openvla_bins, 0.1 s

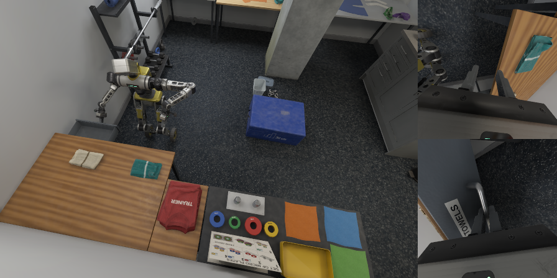R -1163 -163 1954, -14 97 21, 9 -20 98, 10. L -405 -129 1617, -27 73 63, -24 58 -78, 40. Base. Camera 2361, 2 -48 -87

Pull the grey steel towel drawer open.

128 126 129 128 128 128 0 128 128 128 128 128 128 92 128 128 128
